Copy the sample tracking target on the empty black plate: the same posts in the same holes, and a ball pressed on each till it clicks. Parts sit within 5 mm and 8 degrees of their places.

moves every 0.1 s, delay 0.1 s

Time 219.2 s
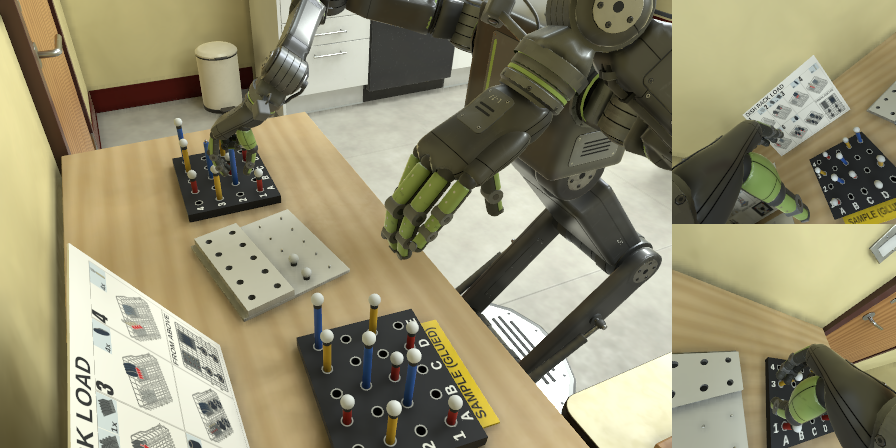C537 R453635472499600500401499514026t515526624i523567625m507567625r490540566l479539560e494570541 L526578361500600500593500537096t515512623i521394624m504394625r487393622l472396602e608576359

R533507460
R533507459e504501458
R533508460
R532509460
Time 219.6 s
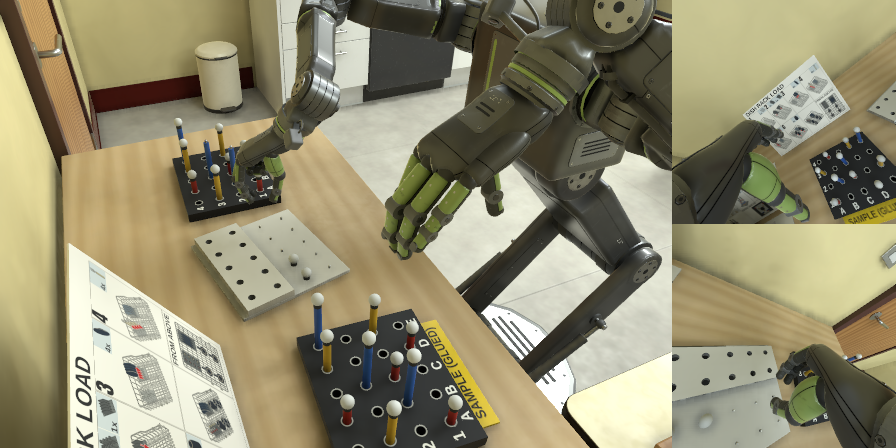C537 R465638456500600500401500514026t515526624i523567625m507567625r490540566l479539560e495571528 L526578361500600500593500537096t515512623i521394624m504394625r487393622l472396602e608576359

R532512461
R531516463
R527520468
R521523475e510523472
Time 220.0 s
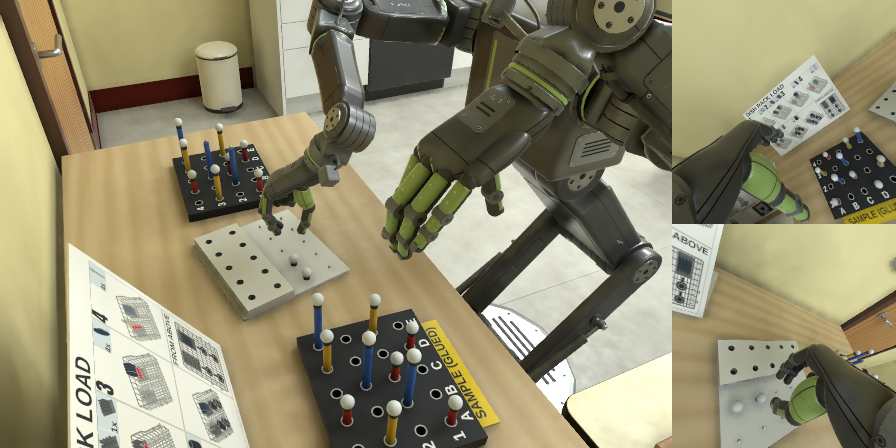C537 R479644439500600501401500514026t515526624i523567625m507567625r490540566l479539560e499575510 L526578361500600500593500537096t515512623i521394624m504394625r487393622l472396602e608576359

R513520486e505525485
R506515495e502520494
R501508500e500514499
R501505502e500509500
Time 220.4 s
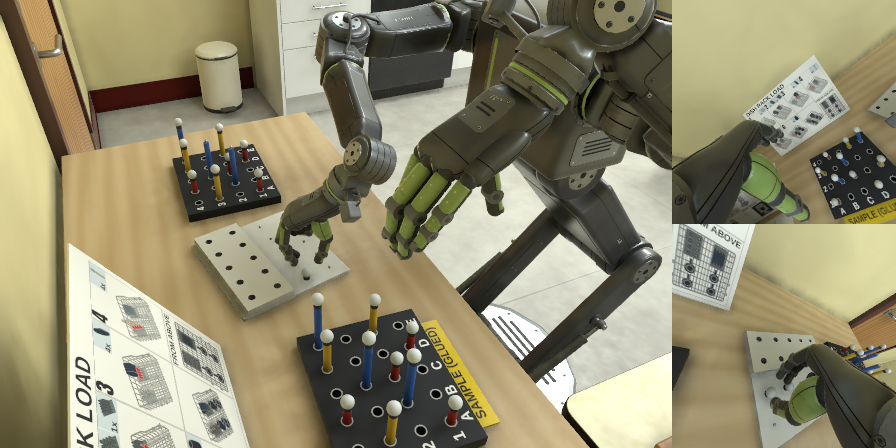C537 R485653431500600501401500514026t515526624i523567625m507567625r490540566l479539560e502585502 L526579361500600500593500537096t515512623i521394624m504394625r487393622l472396602e608576359

R500500501e500504500
hold
hold
hold
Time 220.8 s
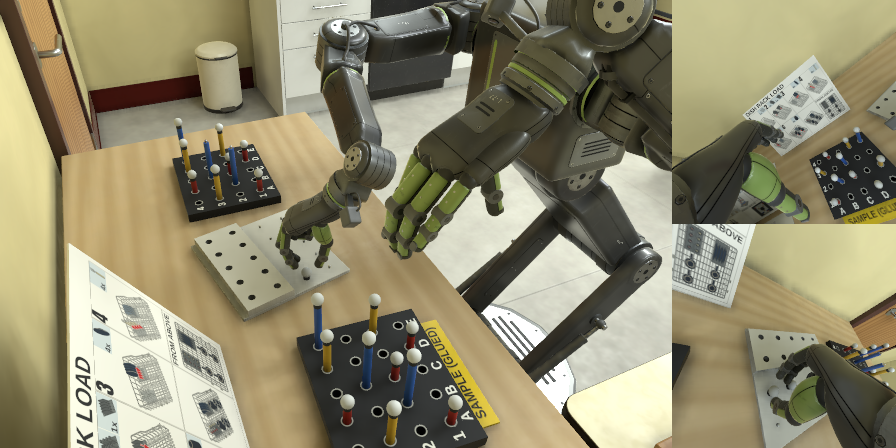C537 R485654431500600500401500514026t515526624i523567625m507567625r490540566l479539560e502586502 L526578361500600500593500537096t515512623i521394624m504394625r487393622l472396602e608576359

hold
hold
R500499502
hold
R500499502
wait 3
R501505501e500510500 Le499500500
R502511501e500519502
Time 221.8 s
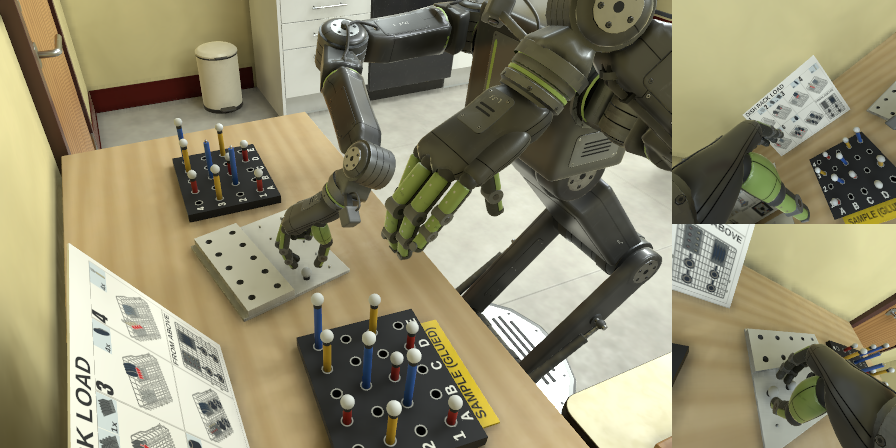C537 R485654432500600500401500514026t515526624i523567625m507567625r490540566l479539560e501586502 L526578361500600500593500537096t515512623i521394624m504394625r487393622l472396602e608576359

R502513502e501521500
R501511502e501515501
R500508501e501511501
R500506501e501510501
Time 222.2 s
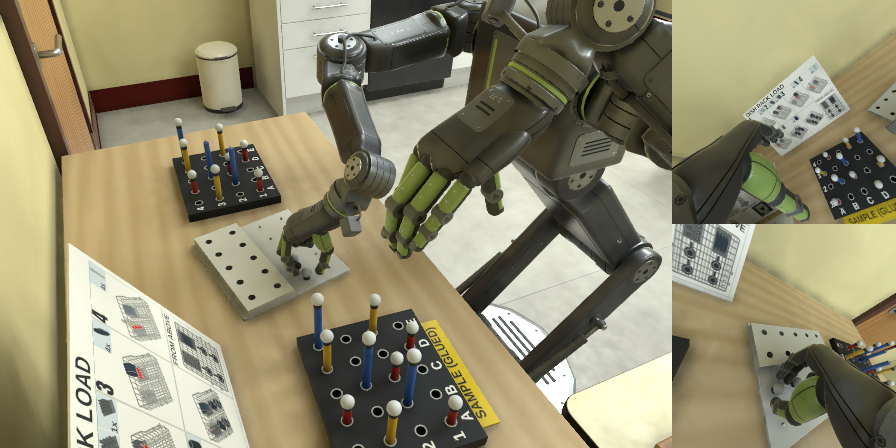C537 R485660432500600500401500514026t515526624i523567625m507567625r490540566l479539560e501594503 L526578361500600500593500537096t515512623i521394624m504394625r487393622l472396602e608576359

Re501506500
hold
hold
R501499501
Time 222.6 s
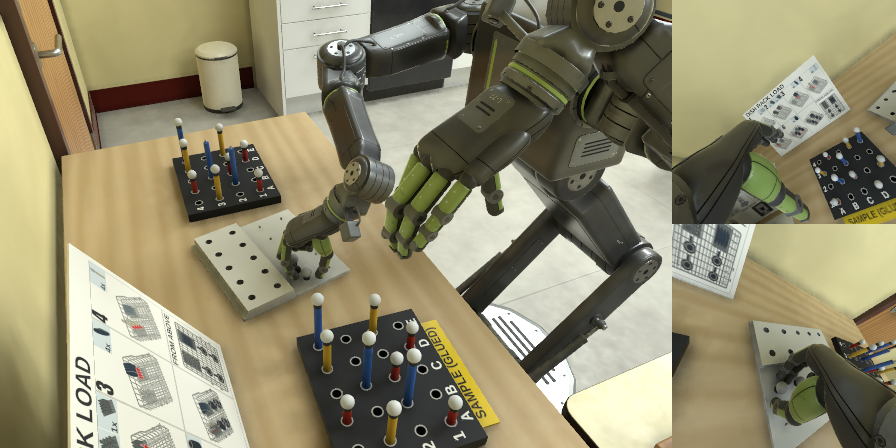C537 R485661432500600500401500514026t515526624i523567625m507567625r490540566l479539560e502596503 L526578361500600500593500537096t515512623i521394624m504394625r487393622l472396602e608576359

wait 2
Rt500505500i500495500m500496500
hold
Rt500505500i500495500m500496500
Rt500504500i500495500m500495500
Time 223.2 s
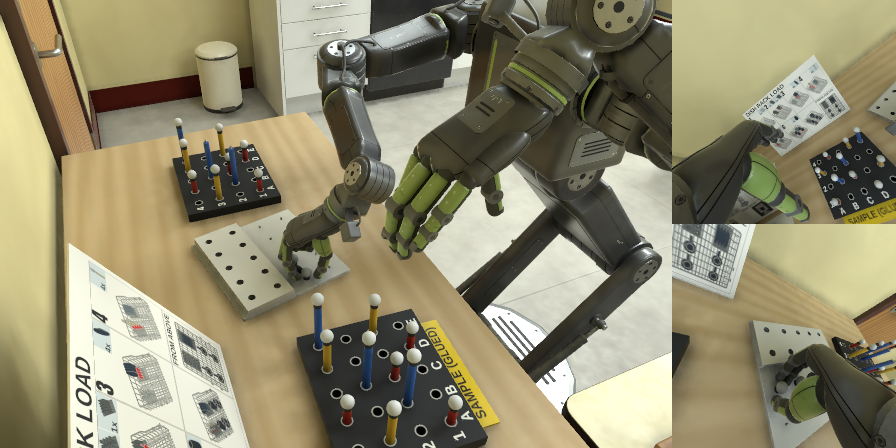C537 R485661432500600500401500514018t515530624i524563625m507564625r490540566l479539560e502596503 L526578361500600500593500537096t515512623i521394624m504394625r487393622l472396602e608576359

Rt500504500i500495500
Rt500504500i500495500m500495500
Rt500501500i500499500m500499500
Rt501505498i500498499m500498499r500500499l500500499
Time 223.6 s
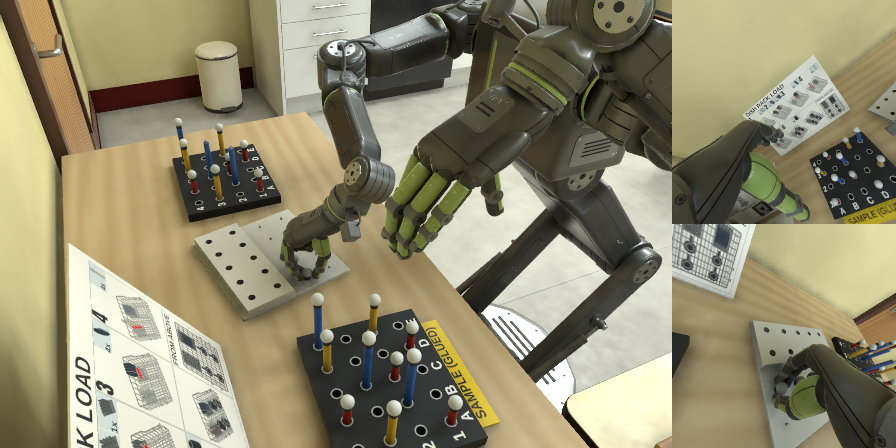C537 R485661432500600500401500514012t515533625i524559626m507560626r490540566l479539560e502596503 L526578361500600500593500537096t515512623i521394624m504394625r487393622l472396602e608576359

Rt501509497i499496498m499497498r500500497l500500497
Rl501500497
Ri499495499m500495499r500500497
Rm500496499r500500497l501501498
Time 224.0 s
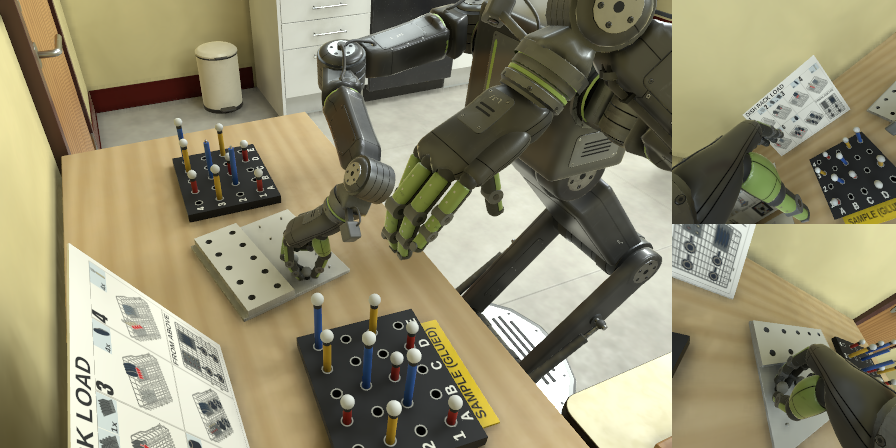C537 R485661432500600500401500514009t515535624i524558625m506560625r490540563l479539557e502596503 L526578361500600500593500537096t515512623i521394624m504394625r487393622l472396602e608576359

R500495502l501500498
R500486502r500500497l500500498
R495476508m500496498r500500497l500500498
R488470518500501500500
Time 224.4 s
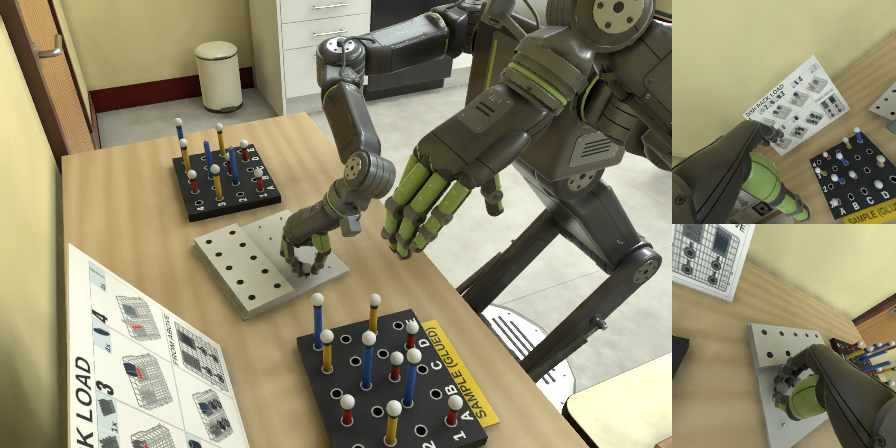C537 R485657432500600500401500513009t515534624i524558626m506559625r490540560l479539555e501595503 L526578361500600500593500537096t515512623i521394624m504394625r487393622l472396602e608576359

R480470529500502500500r500501497l500501498
R474475537500502500500
R471480542500503500500
R470484544500503500500t500508498r500501499l500501499
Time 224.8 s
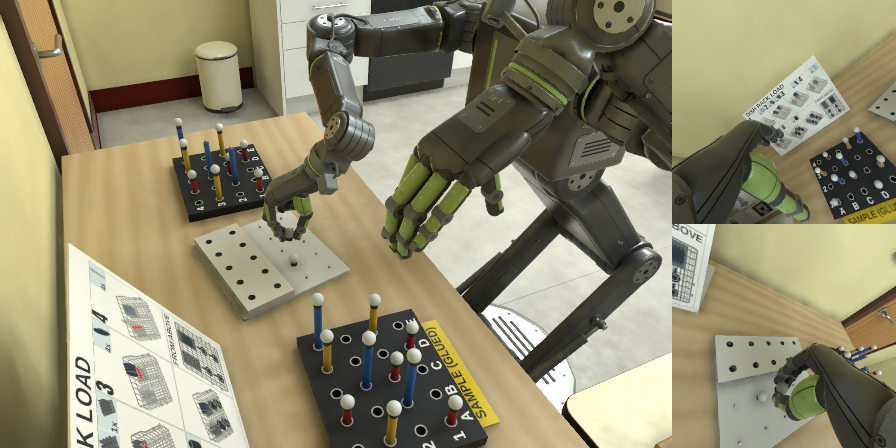C537 R475646445499600500401499516009t515534624i524558626m506559625r490540557l479540552e496587515 L526578361500600500593500537096t515512623i521394624m504394625r487393622l472396602e608576359

R470487544500503500500
R470488544500503500500
R470488544500503500500r499501499l500501499
R469487544500503500500
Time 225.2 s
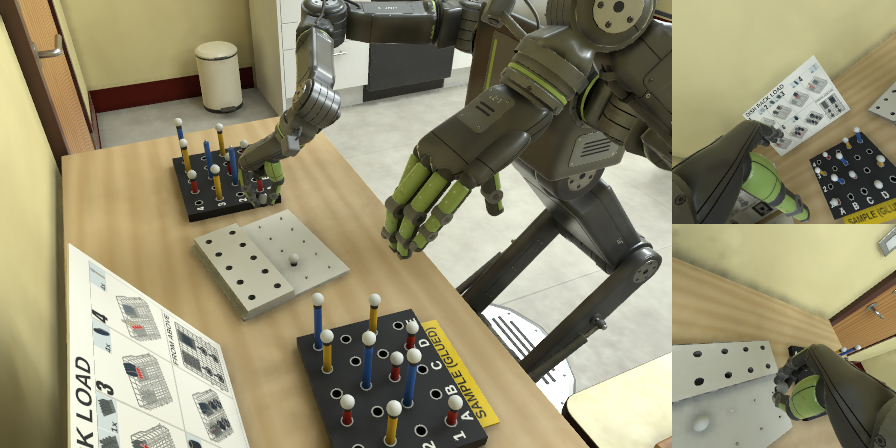C537 R461640466500600500402500521009t515534624i524558626m506559625r490541557l478542551e493582537 L526578361500600500593500537096t515512623i521394624m504394625r487393622l472396602e608576359

R469488544500503500500
R470488545500503500500
R470488544500503500500
R469488544500503500500
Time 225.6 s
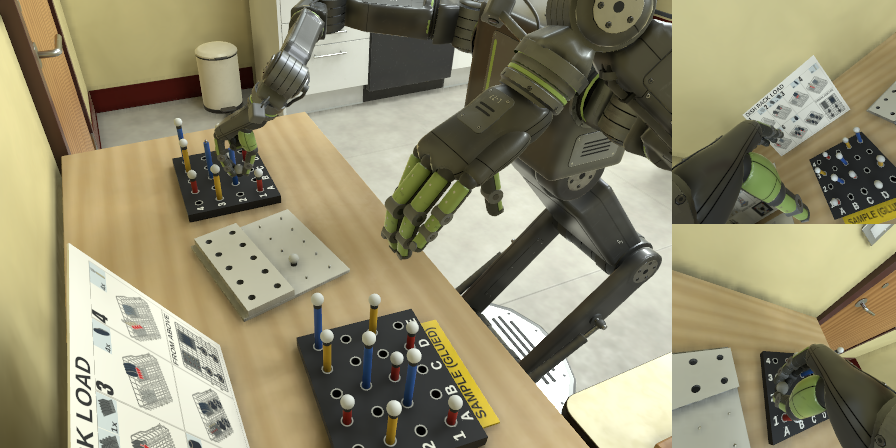C537 R447635484500600500403500526009t515535624i524558626m506559625r490542556l478542551e494580552 L526578361500600500593500537096t515512623i521394624m504394625r487393622l472396602e608576359

R469488544500503501500
R469488545500503501500
R471491543
R474495539500502500500
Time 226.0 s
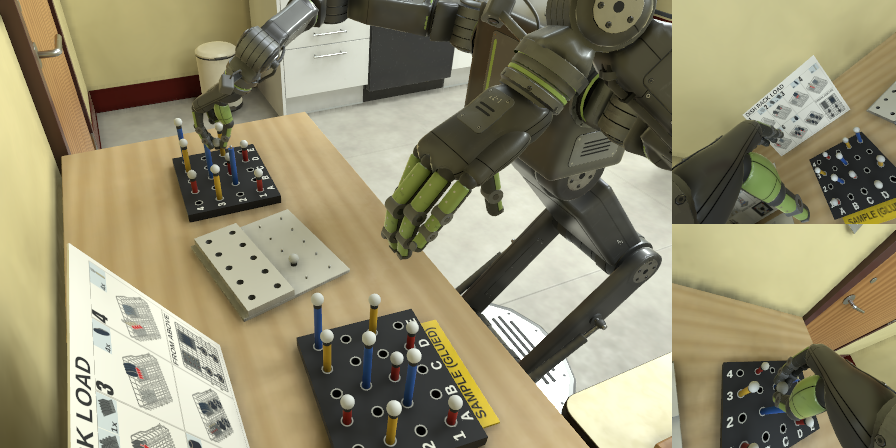C537 R434631503500600500404500529009t515535624i524558626m506559625r490542556l478542551e496579563 L526578361500600500593500537096t515512623i521394624m504394625r487393622l472396602e608576359

R480499530
R488504518
R495506508
R500505503
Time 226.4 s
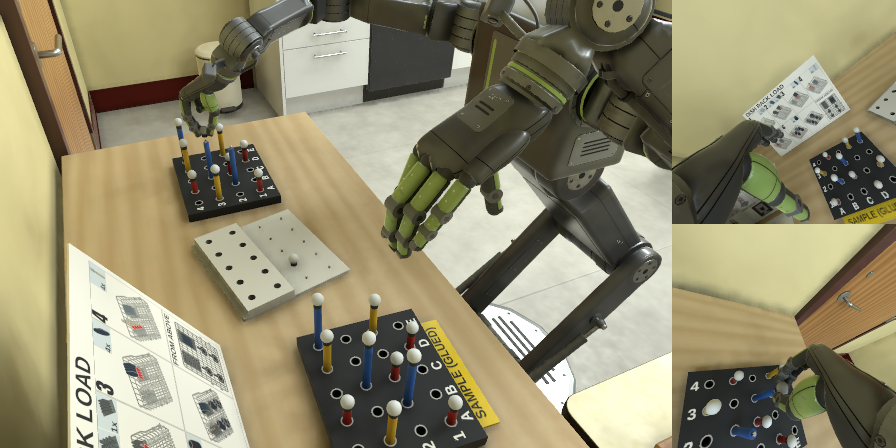C537 R428632511500600500405500530009t515535624i524558626m506559625r490542556l478542551e497580566 L526578362500600500593500537096t515512623i521394624m504394625r487393622l472396602e608576359

R501503501
hold
hold
hold
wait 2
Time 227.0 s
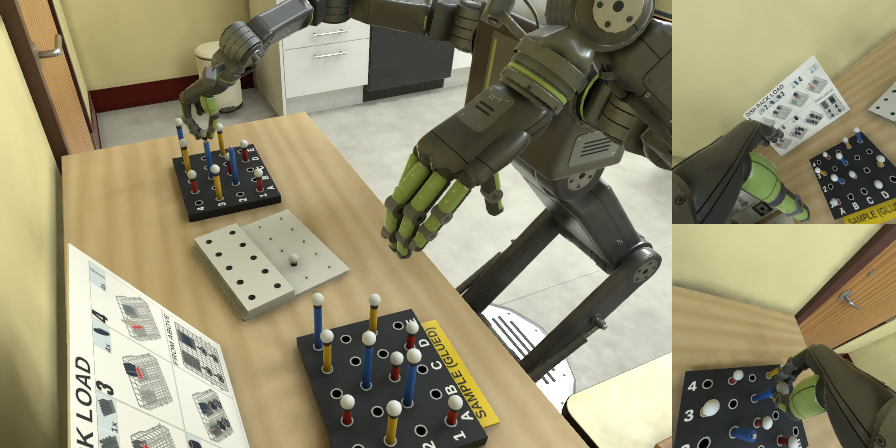C537 R428633511500600500405500530009t515535624i524558626m506559625r490542556l478542551e498581566 L526578362500600500593500537096t515512623i521394624m504394625r487393622l472396602e608576359

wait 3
R501499501
R500499502
R500500503
R500501503
R501502502
R501502501
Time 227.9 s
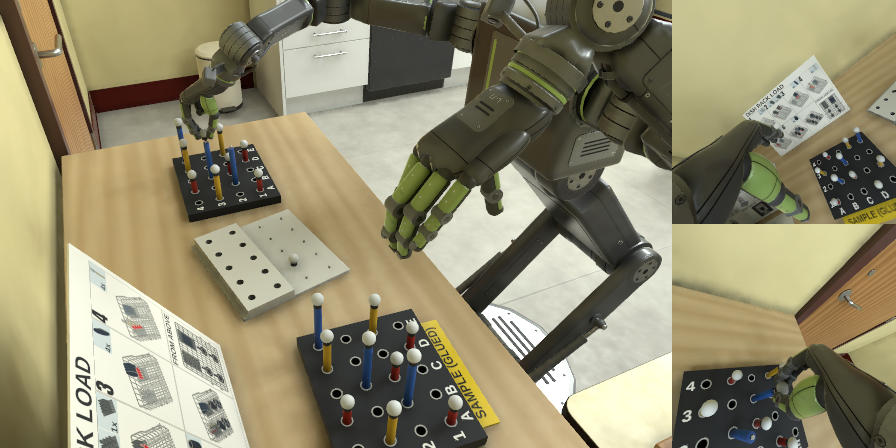C537 R427634512500600500405500530009t515535624i524558626m506559625r490542556l478542551e498581567 L526578362500600500593500537096t515512623i521394624m504394625r487393622l472396602e608576359

R501502501
hold
R500502502
R500501501i499496499m500496499r500501500
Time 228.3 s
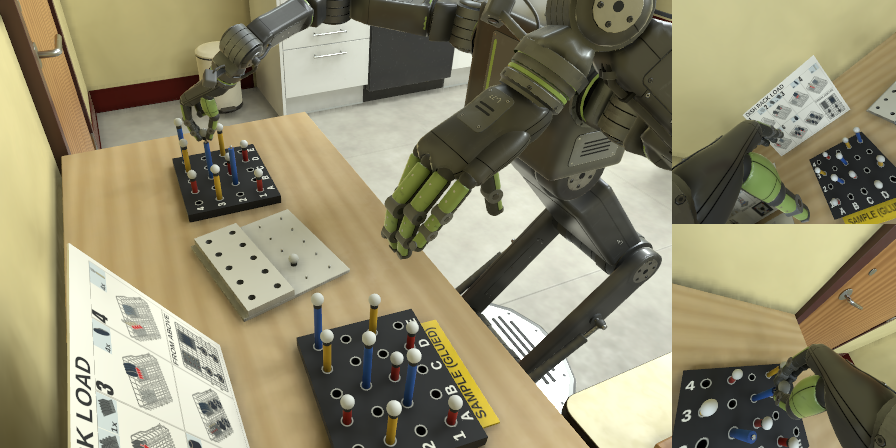C537 R427635512500600500405500530005t515537624i523556625m506558625r490542556l478542551e498582567 L526578362500600500593500537096t515512623i521394624m504394625r487393622l472396602e608576359

R501502501
R502503500
R501499501
hold
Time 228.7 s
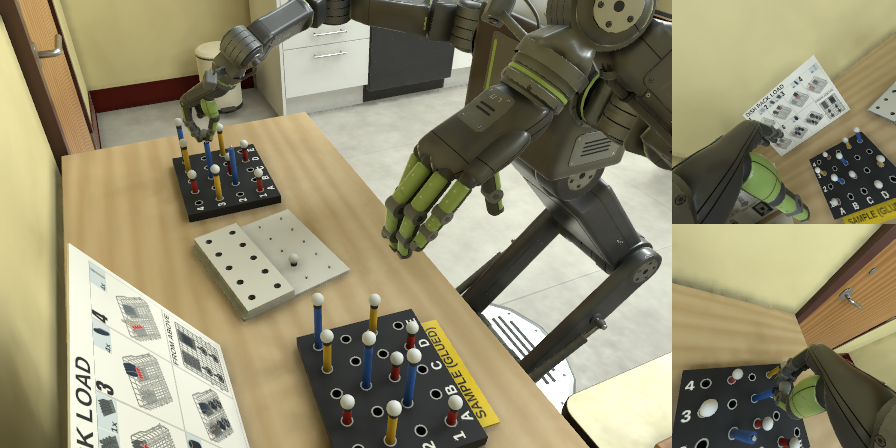C537 R427636512500600500405500530004t515537623i523555625m506558625r490543556l478542551e498582567 L526578361500600500593500537096t515512623i521394624m504394625r487393622l472396602e608576359

hold
hold
hold
hold
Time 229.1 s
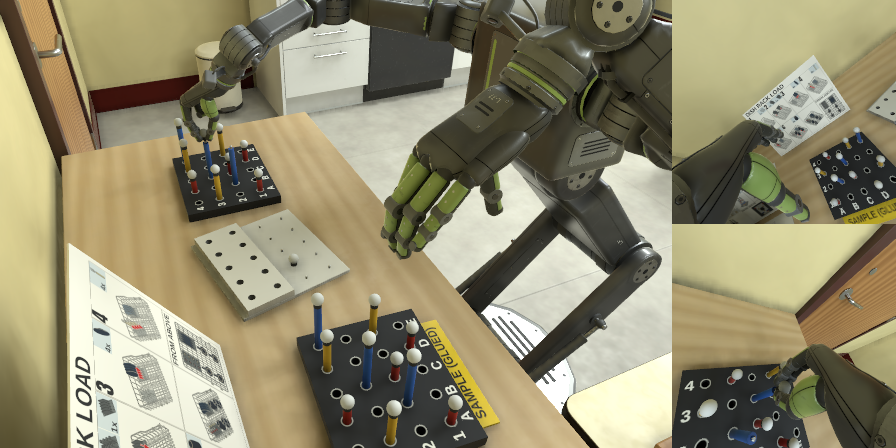C537 R427635512500600500405500530005t515537624i523555625m506558625r490543556l478542551e498582567 L526578362500600500593500537096t515512623i521394624m504394625r487393622l472396602e608576359

hold
R501497500
R501495500
R501494500
R501494501
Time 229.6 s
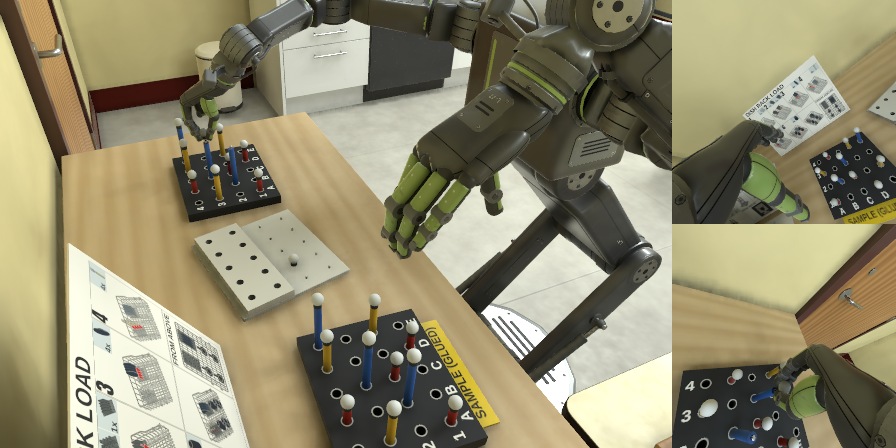C537 R427634512500600500405500530005t515537624i523555625m506558625r490543556l478542551e498581567 L526578362500600500593500537096t515512623i521394624m504394625r487393622l472396602e608576359

R501495501
R501496501
hold
hold
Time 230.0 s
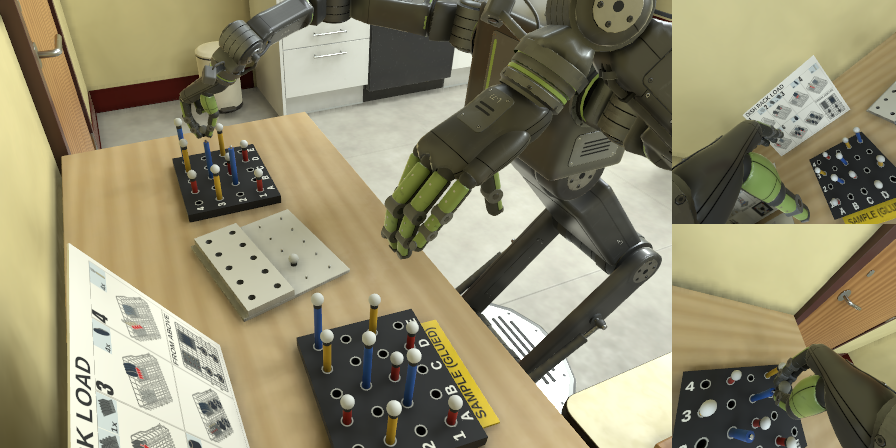C537 R427633512500600500405500530004t515537624i523555625m506558625r490543556l478542551e498581567 L526578362500600500593500537096t515512623i521394624m504394625r487393622l472396602e608576359

hold
R500500500
R501502500
R501504499m500496498
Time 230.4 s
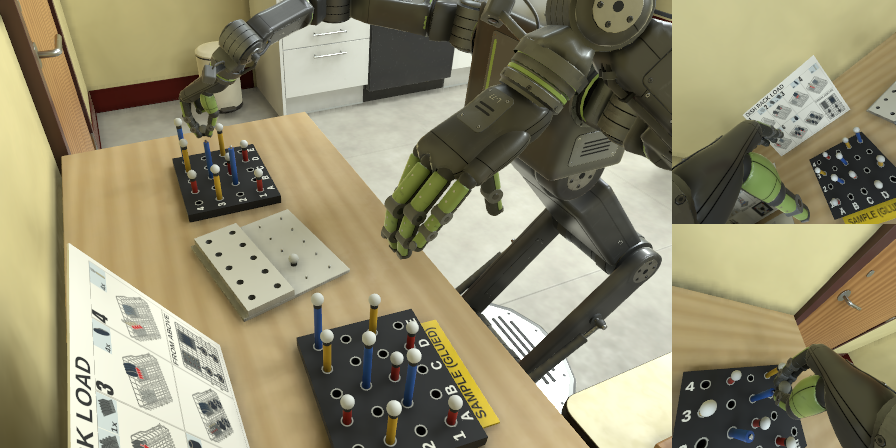C537 R427633512500600500405500530004t515537624i523555625m506558625r490543556l478542551e498581567 L526578362500600500593500537096t515512623i521394624m504394625r487393622l472396602e608576359

R501505499
R501504500
R501502501
R501501501
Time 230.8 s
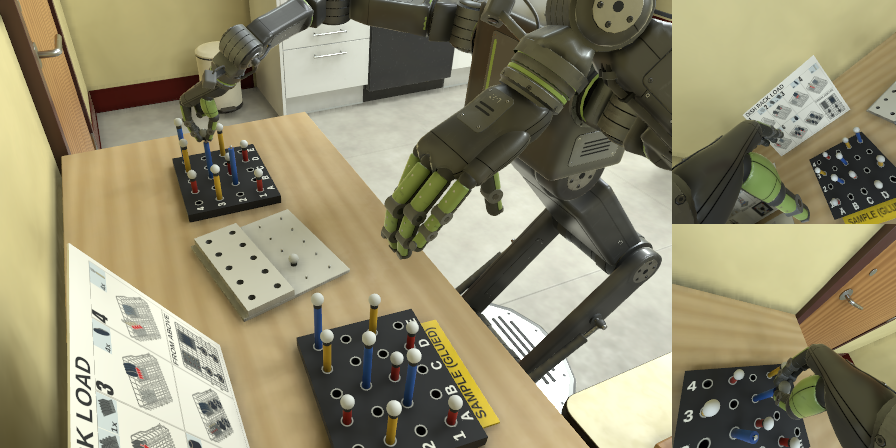C537 R427635511500600500405500530004t515537624i523555625m507557625r490543556l478542551e497582566 L526578361500600500593500537096t515512623i521394624m504394625r487393622l472396602e608576359

R501501502
R501502501
hold
R501499501
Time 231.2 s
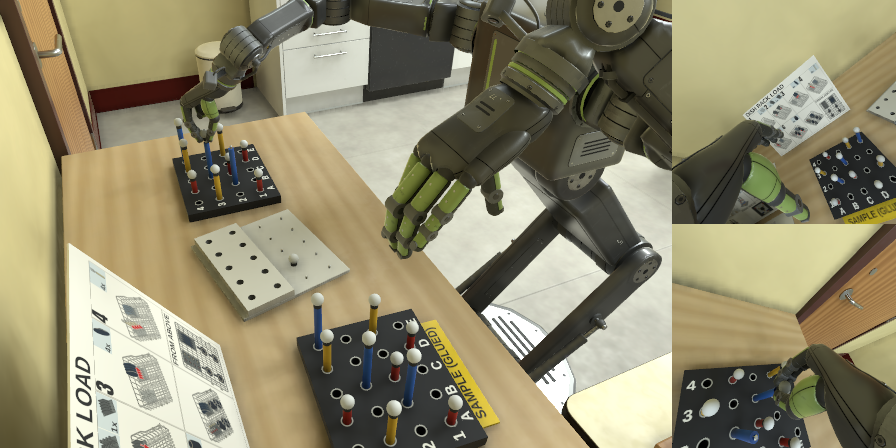C537 R427636512500600500405500530004t515537624i523555625m507557624r490543556l478542551e497582567 L526578362500600500593500537096t515512623i521394624m504394625r487393622l472396602e608576359

hold
hold
hold
hold
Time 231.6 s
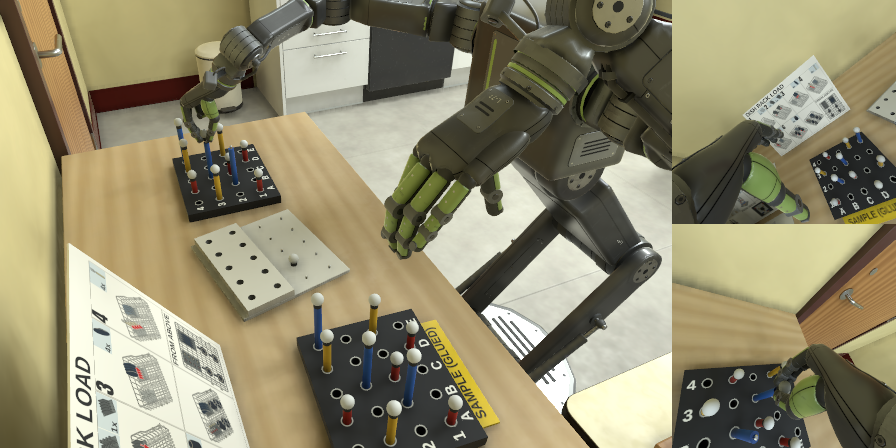C537 R427636512500600500405500530004t515537624i523555625m507557624r490543556l478542551e498582567 L526578361500600500593500537096t515512623i521394624m504394625r487393622l472396602e608576359

hold
R500498501
R500496500
R501494500
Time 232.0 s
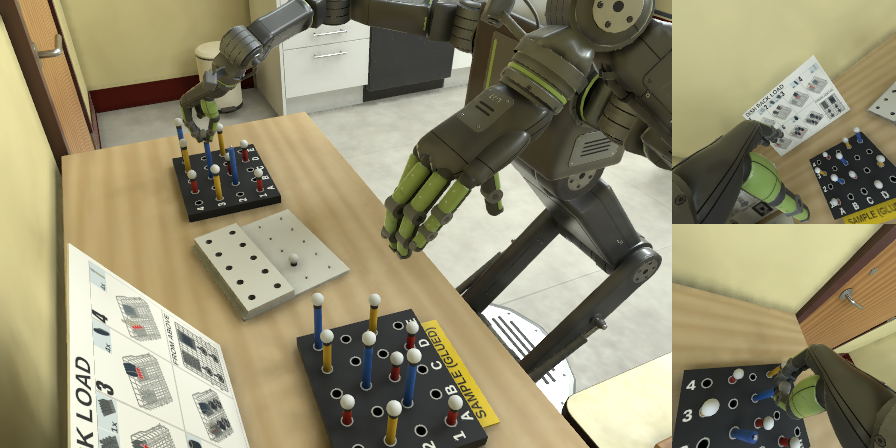C537 R427635512500600500405500530004t515537624i523555625m507557624r490543556l478542551e498582567 L526578362500600500593500537096t515512623i521394624m504394625r487393622l472396602e608576359

R501494500
R501495501
hold
hold
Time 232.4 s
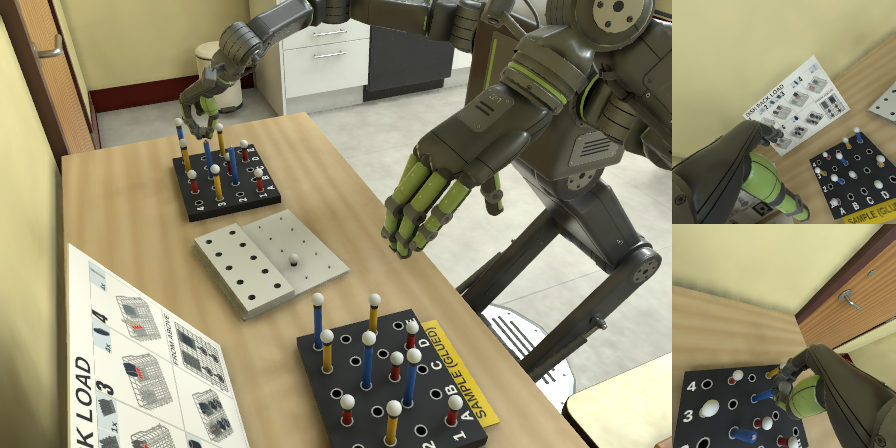C537 R427634512500600500405500530004t515537624i523555625m507557624r490543556l478542551e498581567 L526578362500600500593500537096t515512623i521394624m504394625r487393622l472396602e608576359

hold
hold
R501500501
R501502501
R502504501
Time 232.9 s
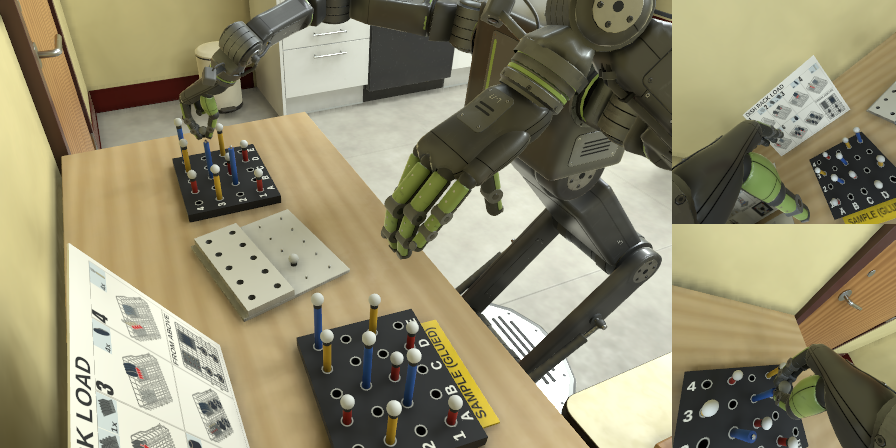C537 R427634512500600500405500530004t515537624i523555625m507557624r490543556l478542551e498581567 L526578362500600500593500537096t515512623i521394624m504394625r487393622l472396602e608576359

R502503501t499505499
R501502501
R500502501
hold
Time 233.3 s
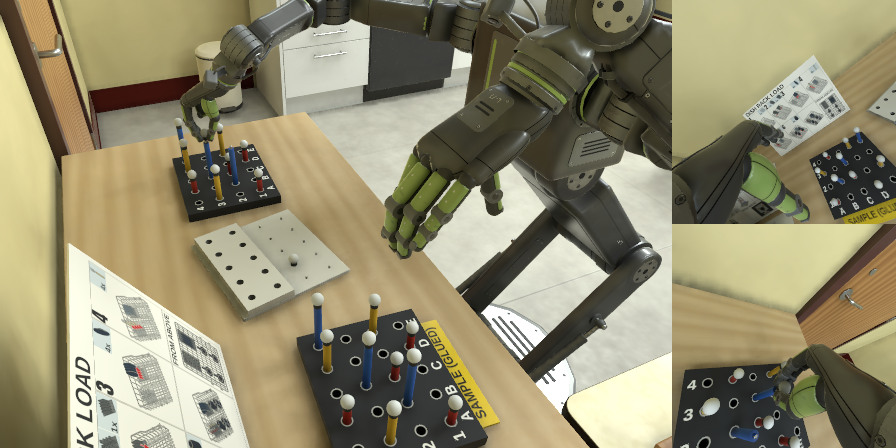C537 R428635512500600500405500530004t514536624i523555625m507557624r490543556l478542551e498582567 L526578362500600500593500537096t515512623i521394624m504394625r487393622l472396602e608576359

R501501501
R501502501
R501499501
hold
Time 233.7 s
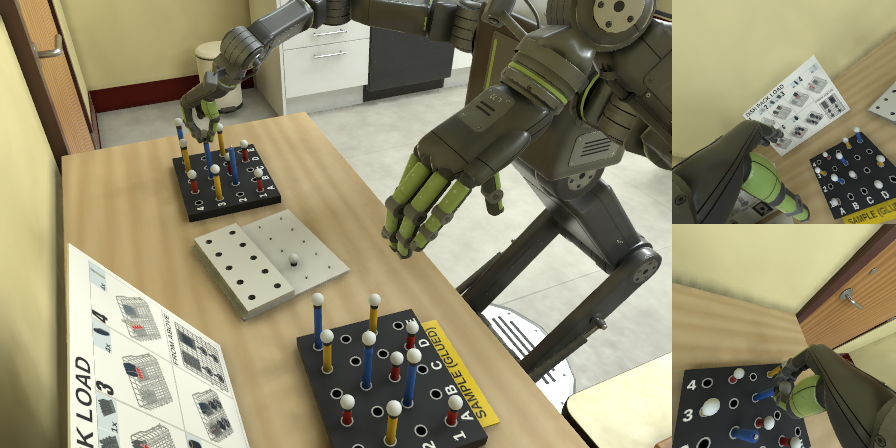C537 R428636512500600500405500530004t514537624i523555625m507557624r490543556l478542551e498582567 L526578361500600500593500537096t515512623i521394624m504394625r487393622l472396602e608576359

hold
hold
hold
hold
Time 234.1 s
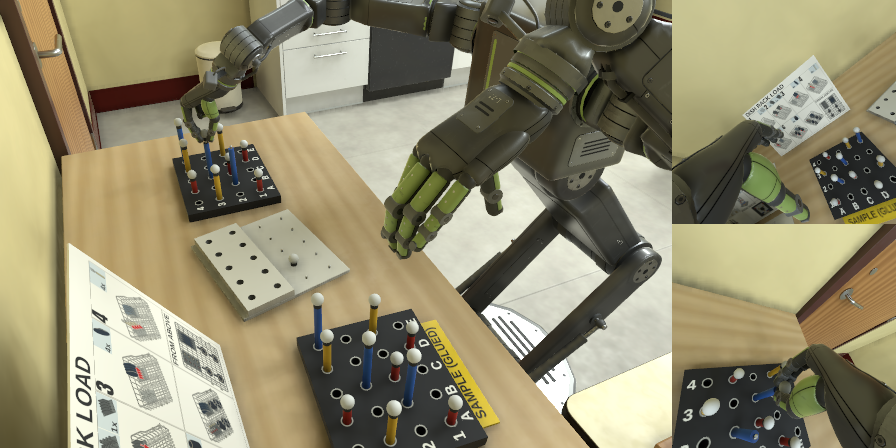C537 R428636512500600500405500530004t514536624i523555625m507557624r490543556l478542551e498582567 L526578362500600500593500537096t515512623i521394624m504394625r487393622l472396602e608576359

R500498501t501506498
R501497501
R501495500
R501494500
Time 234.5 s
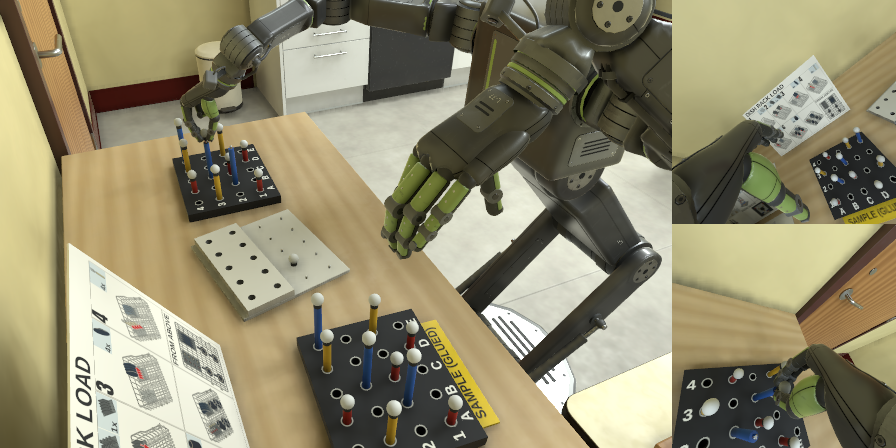C537 R428635512500600500405500530004t515537624i523555625m507557624r490543556l478542551e498582567 L526578362500600500593500537096t515512623i521394624m504394625r487393622l472396602e608576359

R501495501
R501497501
hold
hold
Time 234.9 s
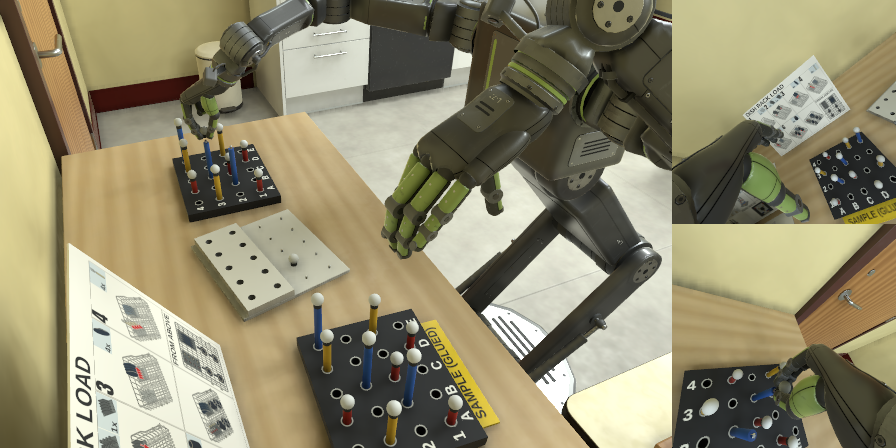C537 R428634512500600500405500530004t515537624i523555625m507557624r490543556l478542551e498581567 L526578362500600500593500537096t515512623i521394624m504394625r487393622l472396602e608576359

hold
hold
hold
R501499500
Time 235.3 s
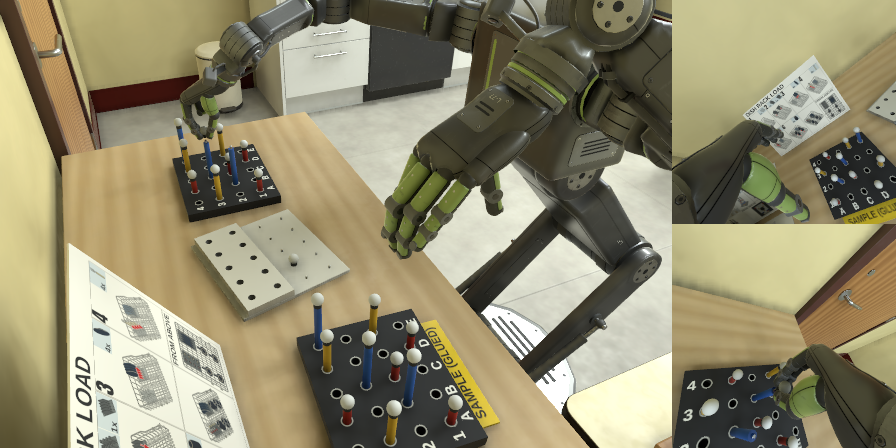C537 R428634512500600500405500530004t515537624i523555625m507557624r490543556l478542551e498581567 L526578362500600500593500537096t515512623i521394624m504394625r487393622l472396602e608576359

hold
hold
hold
R501500500
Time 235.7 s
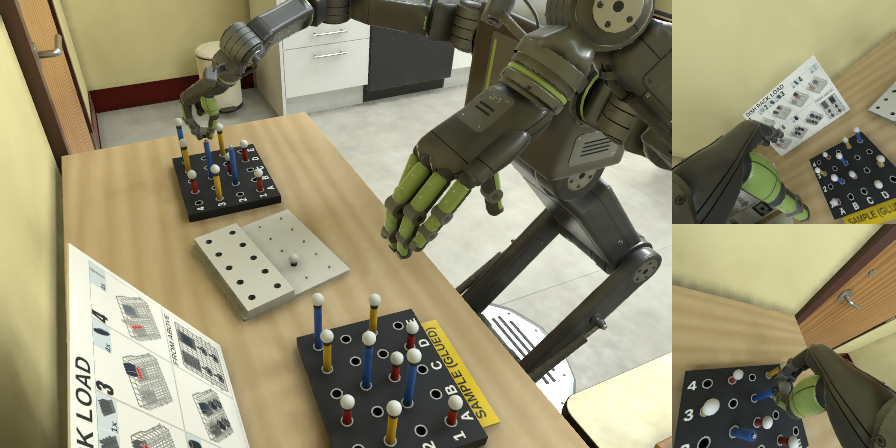C537 R428634512500600500405500530004t515537624i523555625m507557624r490543556l478542551e498581567 L526578362500600500593500537096t515512623i521394624m504394625r487393622l472396602e608576359

R501502499
R500503499
R500503500
R501502501
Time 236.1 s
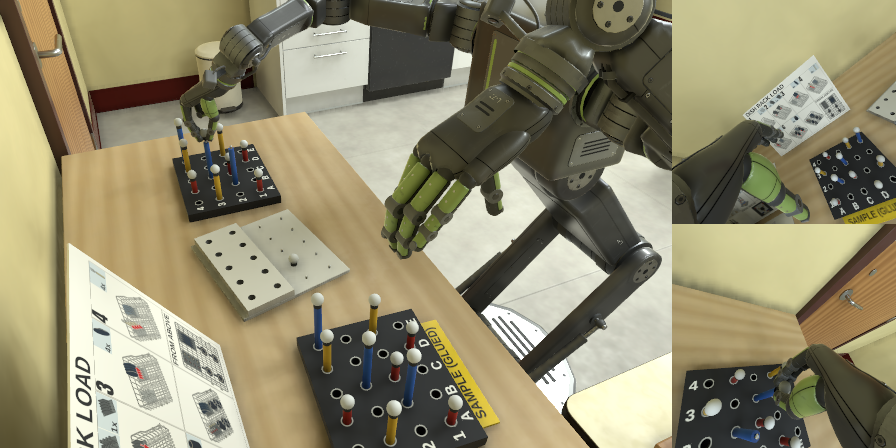C537 R427635511500600500405500530004t515537624i523555625m507557624r490543556l478542551e497582566 L526578362500600500593500537096t515512623i521394624m504394625r487393622l472396602e608576359

R501501501
R501501501
R501501501
R501501501
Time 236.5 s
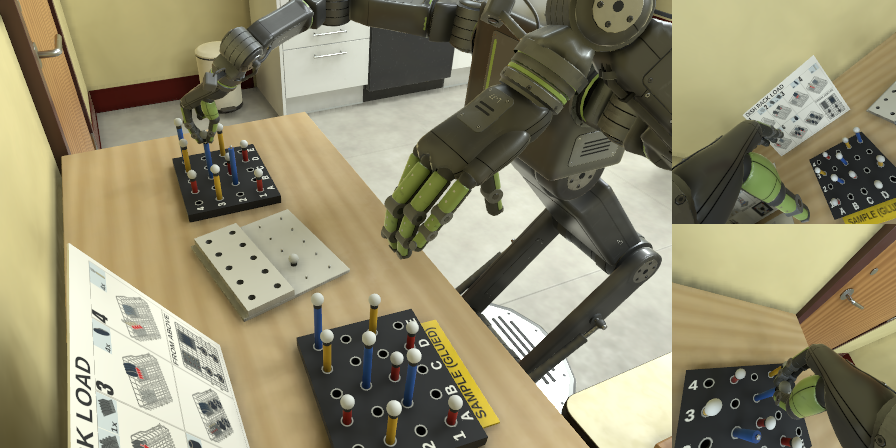C537 R428636511500600500405500530004t515537624i523555625m507557624r490543556l478542551e497582566 L526578362500600500593500537096t515512623i521394624m504394625r487393622l472396602e608576359

hold
hold
R501500501i500498499m499498500
Rt500502500i500499500m500499500
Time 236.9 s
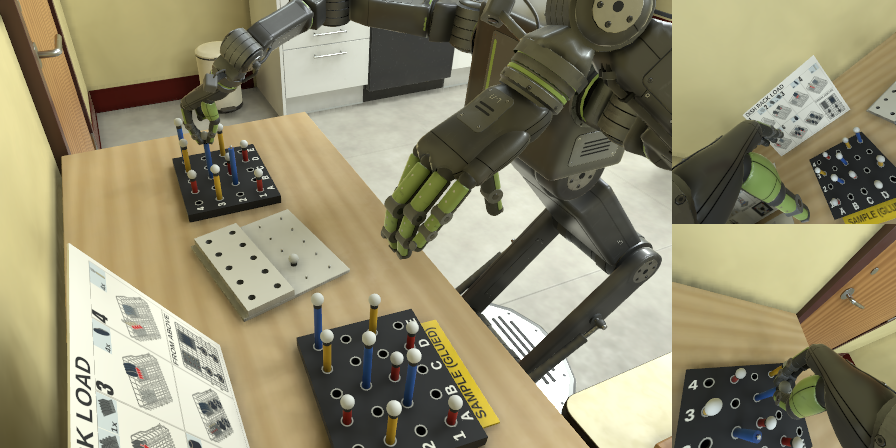C537 R428637511500600500405500530004t515537624i523555625m506557624r490543556l478542551e497582566 L526578362500600500593500537096t515512623i521394624m504394625r487393622l472396602e608576359

R501500501t500499500i500501500m500501500
Rt500497500i500503500m501502499
R501498501t500495500i500505500m500505500
R501495501t500490500i501511500m500510500r500498502l500499501
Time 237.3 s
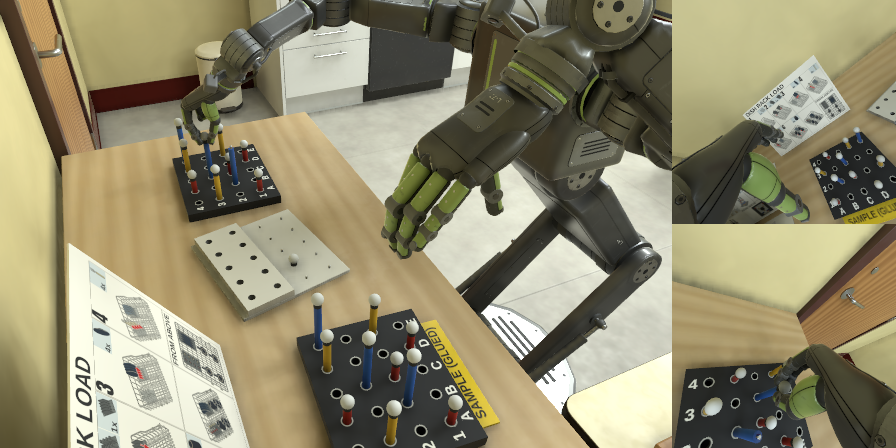C537 R428637511500600500405500530009t514534624i523558625m507560624r490543556l478542551e497582566 L526578362500600500593500537096t515512623i521394624m504394625r487393622l472396602e608576359

R501491501t500492500i500510500m500508501r500498506l501498505
R501488501r500500505l501497505
R501487501r500500503l501498505
R501489501r500500502l500500503
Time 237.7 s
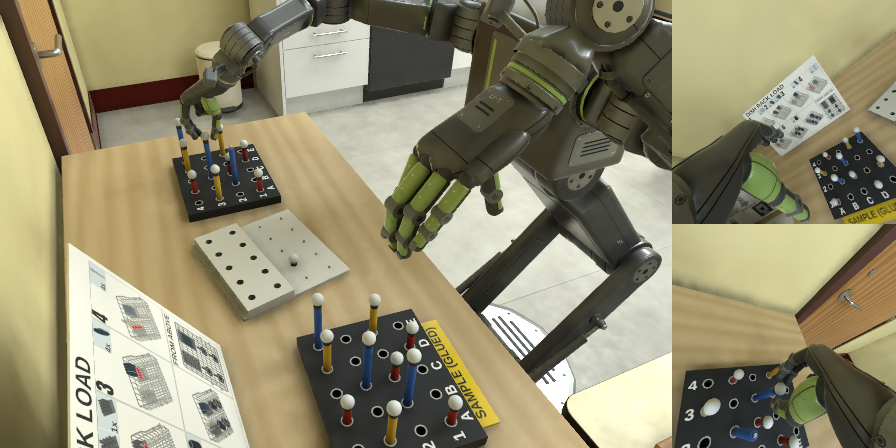C537 R428633511500600500405500530026t514526624i523567625m507567625r490541561l479539556e498581567 L526578362500600500593500537096t515512623i521394624m504394625r487393622l472396602e608576359

R500493501r500500502l500500503
Rr500500502
Rr500500502
Rr500500502l501500501
Rt501504500i500496500m500495500r500499502
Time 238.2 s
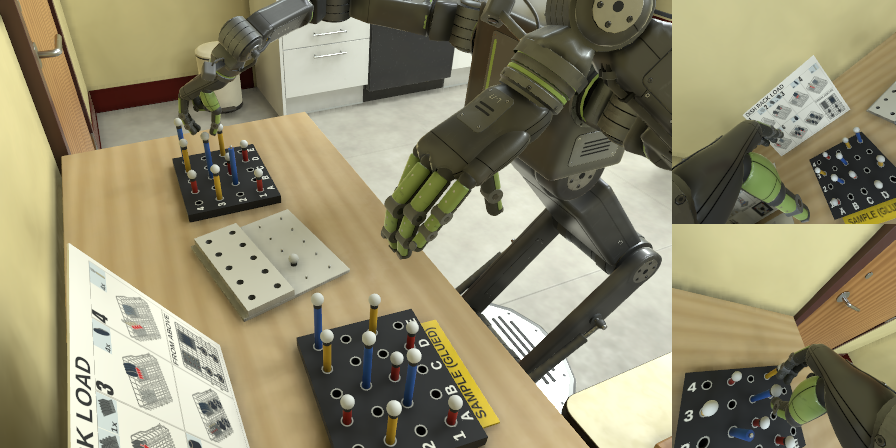C537 R428631511500600500405500530026t514526624i523567625m507567625r490541564l478539559e498580567 L526578362500600500593500537096t515512623i521394624m504394625r487393622l472396602e608576359

R501498501r500499502
R501497501i500496500m500495500
Rt500503500i500496500m500495500
Rt500503500i500496500m500495500
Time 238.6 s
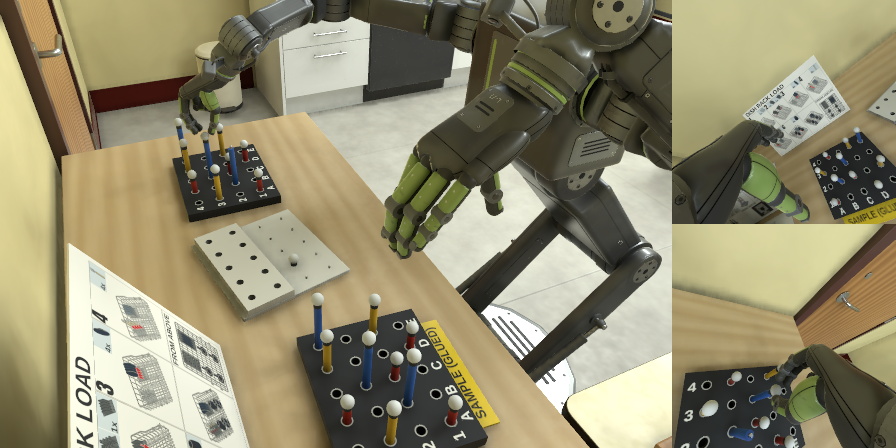C537 R428631511500600500405500530017t515530624i523563625m507562625r490540566l479539559e498580567 L526578362500600500593500537096t515512623i521394624m504394625r487393622l472396602e608576359

Ri500496500m500495500
R501500501t500503500i500496500m500496500
R501501501t500503500i500496500
R501502500t500503500
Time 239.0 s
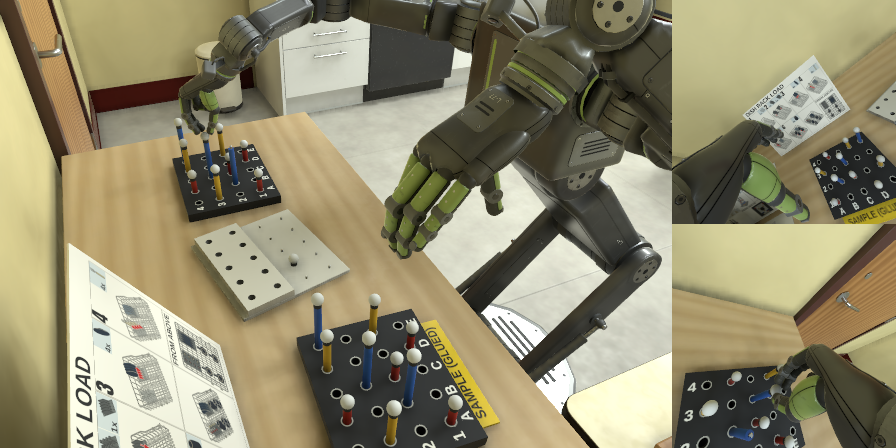C537 R428631512500600500405500530008t515534624i523558625m507556625r490540566l479539559e498580567 L526578362500600500593500537096t515512623i521394624m504394625r487393622l472396602e608576359

R501504500t500503500
R501505501t500503500
R501506501t500503499i500498499m499497499r500500499
R501507501t500505498i500497499m499495498r500501498l500500498
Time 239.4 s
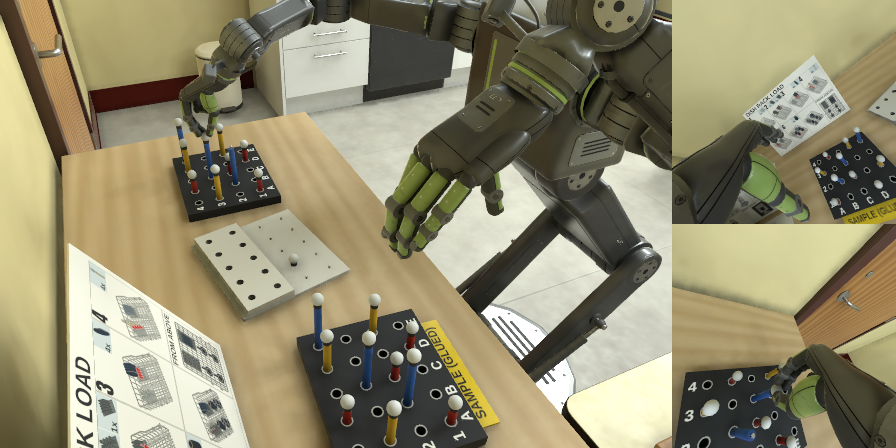C537 R428632511500600500405500530006t516535624i523556625m507557626r490540566l479539559e498581567 L526578361500600500593500537096t515512623i521394624m504394625r487393622l472396602e608576359

R501507501r500500497
Rr500500497l500500497
Rt500506499i499497499m500495498r500500497
Rt500507498i499496499m500494497l500501498
